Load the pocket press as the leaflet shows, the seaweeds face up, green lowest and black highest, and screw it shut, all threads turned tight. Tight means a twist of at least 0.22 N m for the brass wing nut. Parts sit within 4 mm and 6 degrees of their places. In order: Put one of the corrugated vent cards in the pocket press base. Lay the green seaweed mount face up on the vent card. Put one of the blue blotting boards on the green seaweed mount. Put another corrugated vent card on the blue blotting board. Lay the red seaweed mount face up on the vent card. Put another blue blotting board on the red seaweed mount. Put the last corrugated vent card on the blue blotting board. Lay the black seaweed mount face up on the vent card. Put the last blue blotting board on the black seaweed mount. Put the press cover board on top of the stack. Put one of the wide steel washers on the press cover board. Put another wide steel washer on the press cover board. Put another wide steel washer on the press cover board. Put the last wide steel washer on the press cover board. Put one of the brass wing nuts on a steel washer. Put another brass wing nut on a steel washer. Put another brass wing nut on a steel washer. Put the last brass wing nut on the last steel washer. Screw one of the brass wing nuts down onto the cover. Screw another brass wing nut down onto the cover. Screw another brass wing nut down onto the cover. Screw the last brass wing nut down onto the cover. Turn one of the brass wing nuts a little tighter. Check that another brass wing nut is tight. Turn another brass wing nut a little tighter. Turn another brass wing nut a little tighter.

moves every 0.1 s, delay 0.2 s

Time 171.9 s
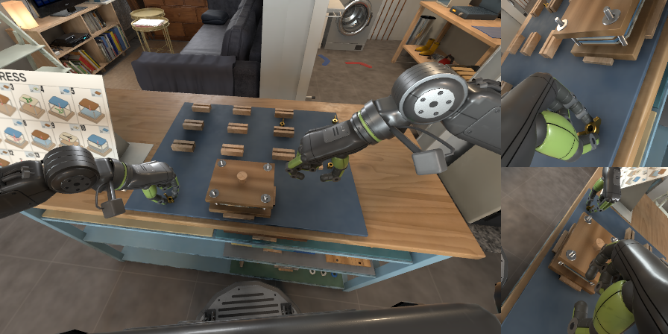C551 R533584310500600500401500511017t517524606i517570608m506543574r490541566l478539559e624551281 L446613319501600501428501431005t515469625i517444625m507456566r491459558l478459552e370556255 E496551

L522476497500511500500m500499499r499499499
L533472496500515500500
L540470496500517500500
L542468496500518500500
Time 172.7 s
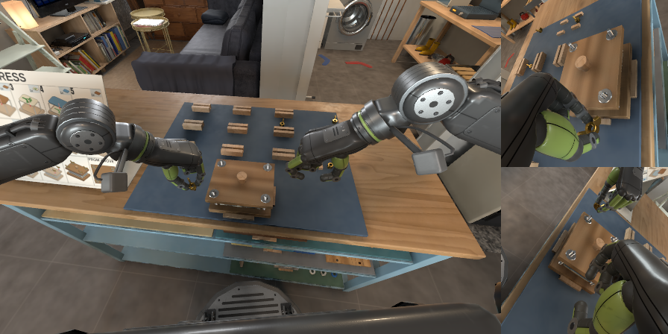C551 R532584310500600500401500511017t517524606i517570608m506543574r490541566l478539559e624551281 L470592317501600501407502463005t515469625i517443625m507455563r490458556l478458551e381551278 E496551

L512495498500506499500
L504498498
hold
hold
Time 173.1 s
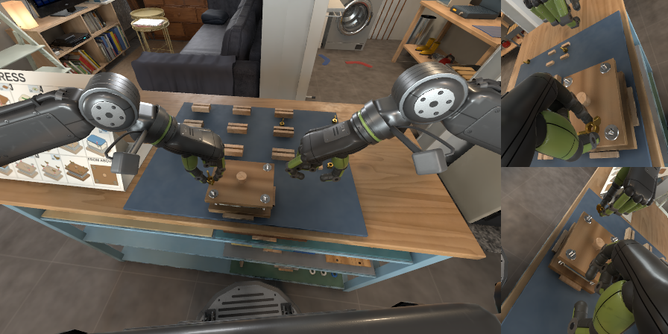C551 R532584310500600500401500511017t517524606i517570608m506543574r490541566l478539559e623551281 L479587316502600500403502476005t515469625i517443625m507455563r490458556l478458551e385549284 E496551

hold
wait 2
L499500499
L498500499
hold
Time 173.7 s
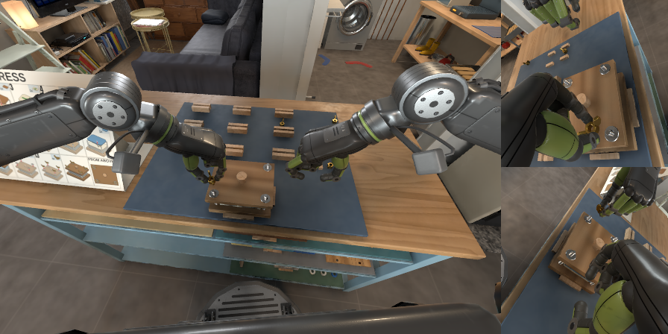C551 R532584310500600500401500511017t517524606i517570608m506543574r490541566l478539559e624551281 L479587316502600500403502476005t515469625i517443625m507455563r490458556l478458551e385549285 E496551

hold
hold
L500503496
L500508493
L499510492
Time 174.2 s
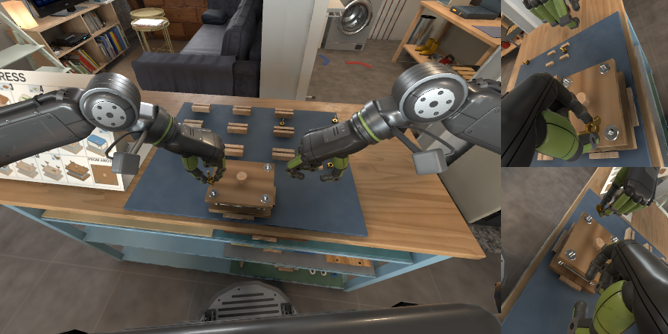C551 R532584310500600500401500511017t517524606i517570608m506543574r490541566l478539559e624551281 L479587316502600501403502476005t515469625i517443625m507455563r490458556l478458551e385550284 E496551

L499509493
L500507496
L501504499
L501502501
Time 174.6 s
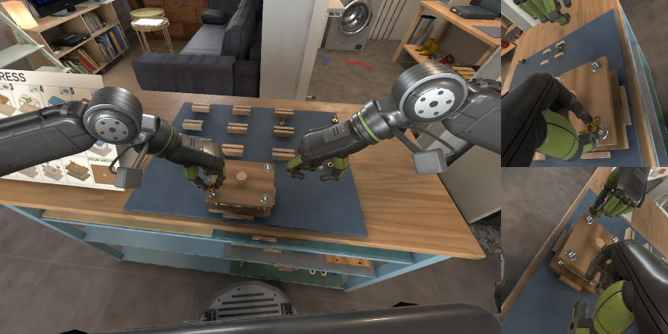C551 R532584310500600500401500511017t517524606i517570608m506543574r490541566l478539559e624551281 L479592314502600500403502476005t515469625i517443625m507455563r490458556l478458551e384551283 E496551

L500501501
L500501500
L500501500
L500501499
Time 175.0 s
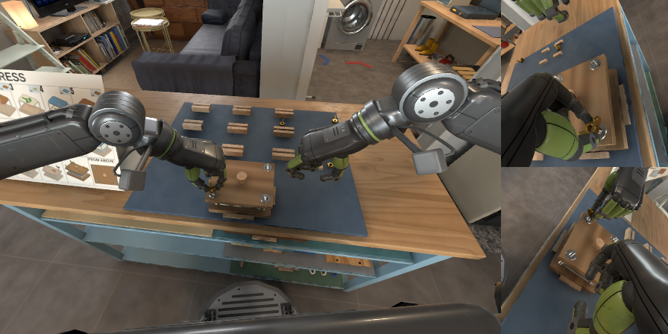C551 R532584310500600500401500511017t517524606i517570608m506543574r490541566l478539559e624551281 L479593314502600500403502476005t515469625i517443625m507455563r490458556l478458551e384552283 E496551

L500501499
L500502498
L500502498
hold
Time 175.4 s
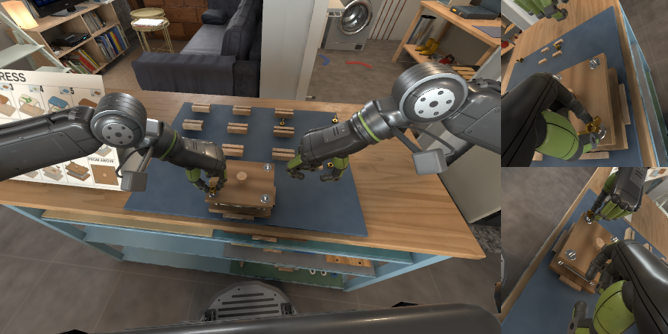C551 R532584310500600500401500511017t517524606i517570608m506543574r490541566l478539559e624551281 L479594314502600501403502476005t515469625i517443625m507455563r490458556l478458551e384553283 E496551

hold
hold
L499500499
L499501499t502489497i501508497r500499499
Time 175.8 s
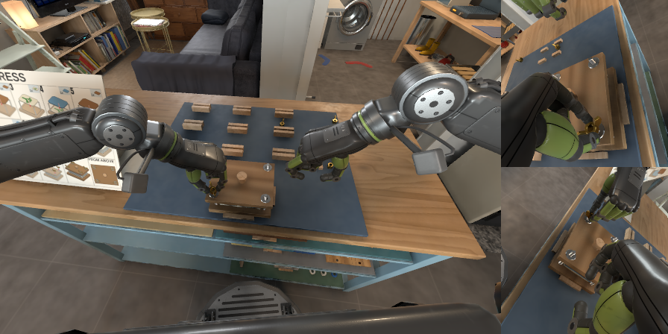C551 R532584310500600500401500511017t517524606i517570608m506543574r490541566l478539559e624551281 L479594314502600501403502476005t515469625i517443625m507455563r490458556l478458551e384553283 E496551

Lt500496499i500503499r500499500
L500500499t500501500i500499500r500501500
Lt500504500i500497500r500501500
Lt500505500i500496500
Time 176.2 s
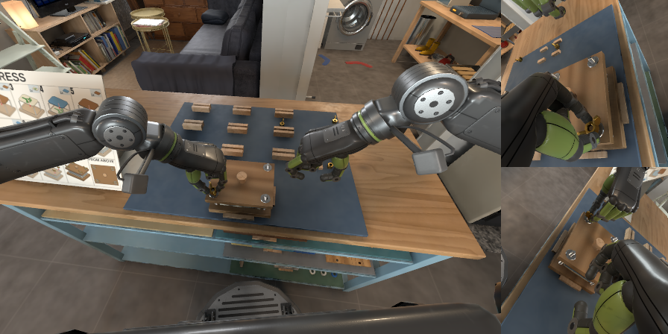C551 R532584310500600500401500511017t517524606i517570608m506543574r490541566l478539559e624551281 L479595314502600500403502476006t515470625i516442626m507455563r490458556l478458551e384553283 E496551

Lt500507499i499490499m500500502r500500503l501502502
Lt500503500i499492500m500501507r500501504l501503503
Lt500500499m500501505r500501508l500502505
Lt500498500m500501504
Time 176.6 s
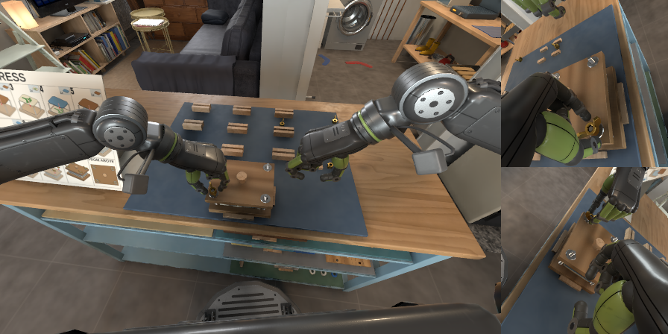C551 R532584310500600500401500511017t517524606i517570608m506543574r490541566l478539559e624551281 L479595314502600500403502476015t515476625i516435625m507455564r490459558l479459552e384553283 E496551

Lm500500502l500500502
Lr500500502l501500502
Lm500500502r500500502
Lm499500502
Lm499500502l500500502
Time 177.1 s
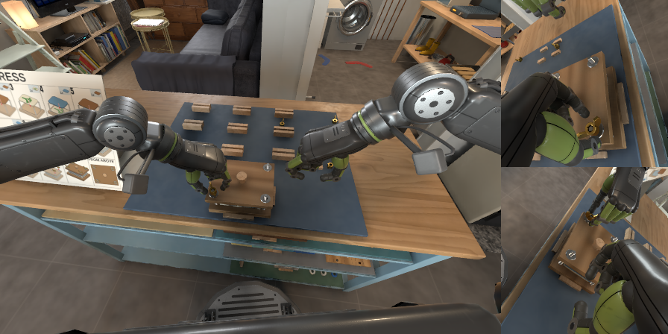C551 R532584310500600500401500511017t517524606i517570608m506543574r490541566l478539559e624551281 L479595314502600500403502476015t515474624i515432626m507457570r490460565l479461557e384553283 E496551

Lm500500502
Ri499500500 Lm500500502
Rt501498504i499503505 Lm500500502
Rt501489513i497514514
Rt501476517i498527516
Rt498471513i499530509
Rt500474504
